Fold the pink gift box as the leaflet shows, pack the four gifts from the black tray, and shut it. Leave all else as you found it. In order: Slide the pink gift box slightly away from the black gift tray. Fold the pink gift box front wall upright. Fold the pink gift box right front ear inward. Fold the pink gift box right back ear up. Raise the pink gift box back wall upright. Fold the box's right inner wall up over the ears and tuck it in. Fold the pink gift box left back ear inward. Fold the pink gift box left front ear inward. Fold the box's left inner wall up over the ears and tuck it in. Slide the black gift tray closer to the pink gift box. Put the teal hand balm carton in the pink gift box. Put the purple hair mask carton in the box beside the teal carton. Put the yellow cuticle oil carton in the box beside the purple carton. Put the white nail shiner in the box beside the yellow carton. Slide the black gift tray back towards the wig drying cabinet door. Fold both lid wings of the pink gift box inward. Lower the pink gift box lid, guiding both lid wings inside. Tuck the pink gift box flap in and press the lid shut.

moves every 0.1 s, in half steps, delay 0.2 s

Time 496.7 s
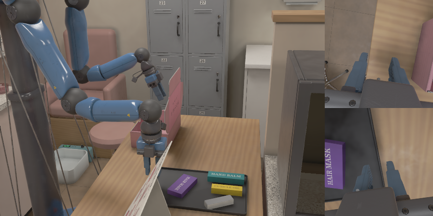C522 R483668523500600500402500522028e413614561 L492657676540591490475500403040e392626689

R500504500
R502520499
R500536497
R499542498
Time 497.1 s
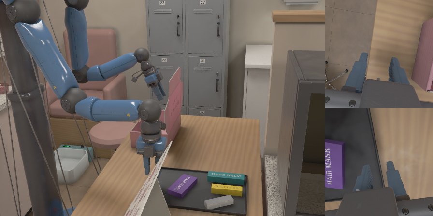C522 R482669523500600500402500522028e413614561 L492657676540591490475500403040e392626689

R500540500
R500526500
hold
hold
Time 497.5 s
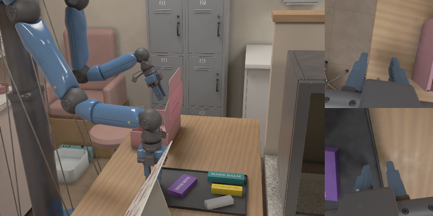C522 R483677522500600500402500522028e413613561 L492657676540591490475500403040e392626689

R500498500500500500495
hold
hold
R498500501500500500495
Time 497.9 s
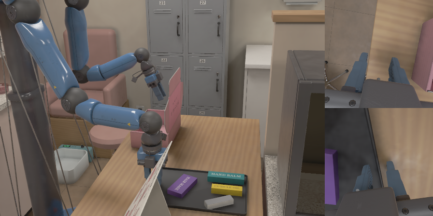C522 R483678522500600500402500522028e413613561 L492657676540591490475500403040e392626689

R498500501500500500495
R500500500500500500495
R500500500500500500495
R500500500500500500495
